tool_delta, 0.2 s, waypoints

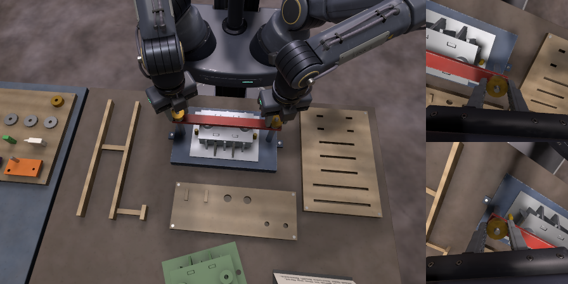R -105 666 381, 0 100 0, 87 0 49, 34. L 155 668 356, 0 100 0, 99 0 17, 34. Base. Camera 801, -1 91 40, 100 2 0

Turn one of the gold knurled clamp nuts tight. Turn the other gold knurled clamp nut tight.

R499501500500499500511 L500501499500500500511 B500500500
